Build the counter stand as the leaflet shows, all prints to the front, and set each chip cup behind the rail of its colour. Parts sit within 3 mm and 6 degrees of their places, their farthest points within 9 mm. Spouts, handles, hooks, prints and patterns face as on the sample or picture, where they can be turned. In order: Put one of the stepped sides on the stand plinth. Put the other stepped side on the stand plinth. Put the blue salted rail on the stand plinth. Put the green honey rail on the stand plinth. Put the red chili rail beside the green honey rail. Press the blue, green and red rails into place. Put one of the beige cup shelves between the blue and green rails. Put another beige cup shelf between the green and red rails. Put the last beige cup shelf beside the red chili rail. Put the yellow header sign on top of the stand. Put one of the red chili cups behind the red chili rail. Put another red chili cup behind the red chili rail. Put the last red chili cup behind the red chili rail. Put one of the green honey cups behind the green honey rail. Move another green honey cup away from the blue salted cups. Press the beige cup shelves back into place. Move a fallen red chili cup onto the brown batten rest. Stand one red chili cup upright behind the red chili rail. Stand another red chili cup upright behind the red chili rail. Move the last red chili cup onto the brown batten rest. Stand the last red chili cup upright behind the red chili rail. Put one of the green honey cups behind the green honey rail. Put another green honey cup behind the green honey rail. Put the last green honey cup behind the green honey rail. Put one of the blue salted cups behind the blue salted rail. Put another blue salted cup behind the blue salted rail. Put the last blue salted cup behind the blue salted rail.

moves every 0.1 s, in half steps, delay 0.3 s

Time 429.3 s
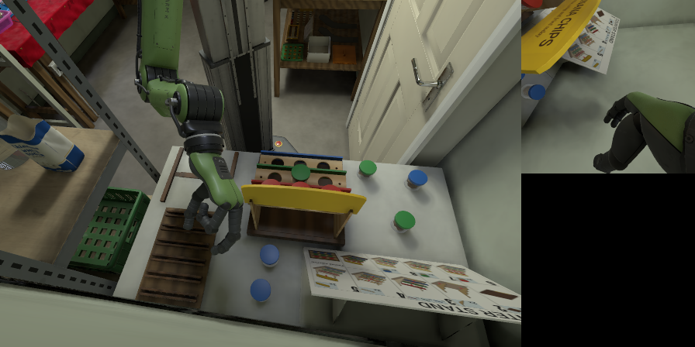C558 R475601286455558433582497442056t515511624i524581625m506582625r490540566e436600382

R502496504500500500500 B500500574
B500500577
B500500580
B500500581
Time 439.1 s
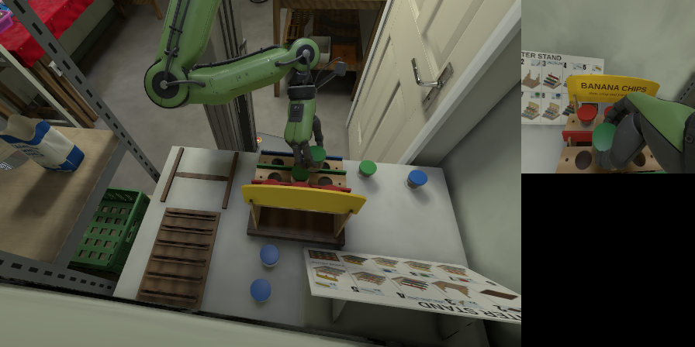C558 R524624342535591480448501415045t515516624i524575625m506576625r490543556e447582362

R442524512500526500500
R456530509502526497500
R468534508503526495500
R478538505504524493500
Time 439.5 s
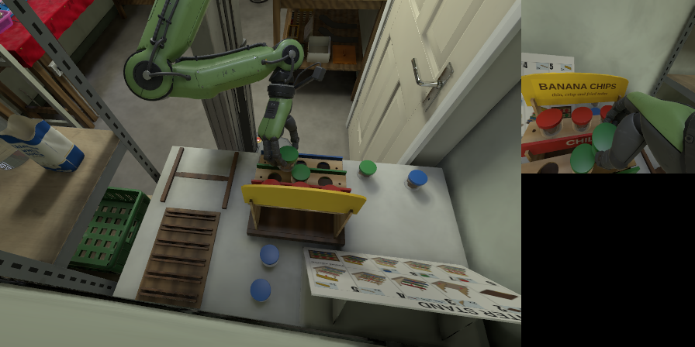C558 R508627345528592473433499426045t515516624i524575625m506576625r490543556e441577363

R486538500503524492500
R491536499503522492500
R497530498503520492500
R498524499502516494500
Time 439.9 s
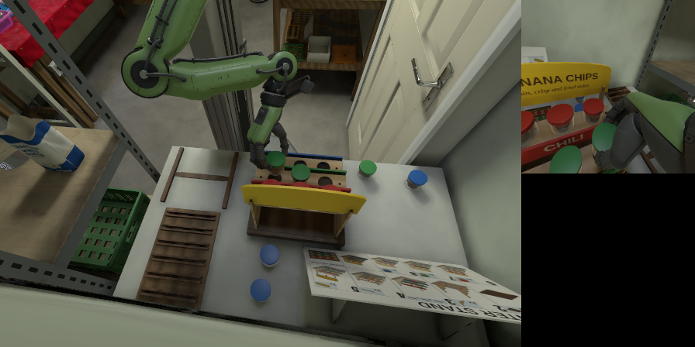C558 R503634345527591470421504439045t515516624i524575625m506576625r490543556e439580368

R500516500500510496500
hold
R500502500
hold
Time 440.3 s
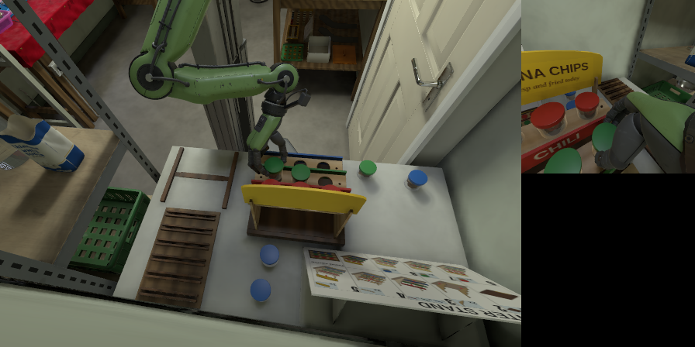C558 R502639345528590467414508449045t515516624i524575625m506576625r490543556e439584372

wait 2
R501504498
R499510497
R499514497503500499500
R500514500t502512499
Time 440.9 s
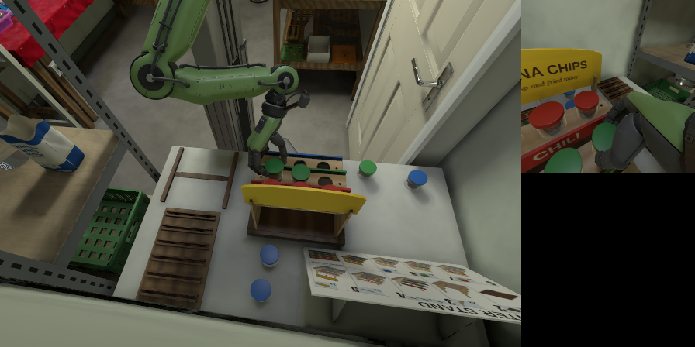C558 R502640345528590467414508449045t515516624i524575625m506576625r490543556e439584372

R500514500
R500512500501500498500
hold
R500502500
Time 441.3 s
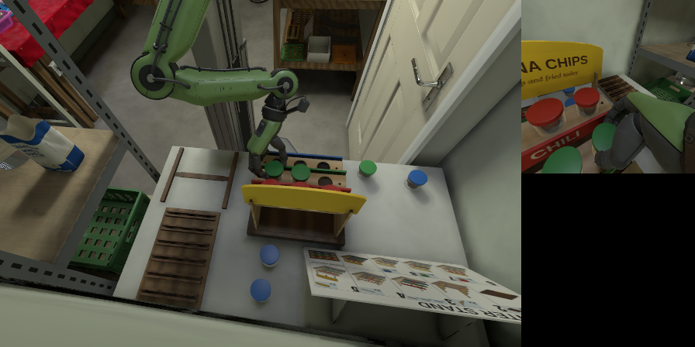C558 R502643344528591469414509449045t516516624i524575625m506576625r490543556e439585373

Rt500512498i500495500
hold
hold
Rt500506499i499497499m500497499
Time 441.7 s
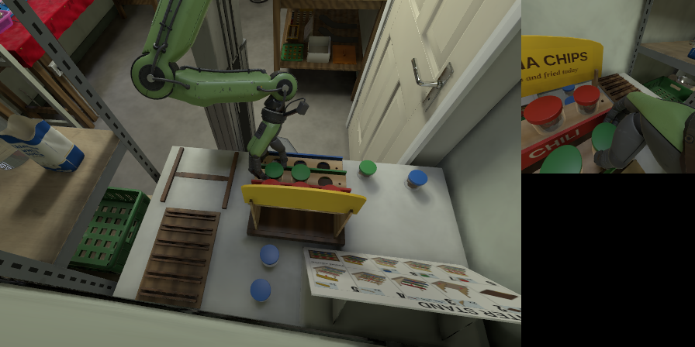C558 R502644344529591469414510449045t516516624i524575625m506576625r490543556e439585373

Rt500500501i500500499m500499500
Rt500499500i500502500m500501500
Rt500498500i500503500m500503500
Rt500497500i500504500m500504500
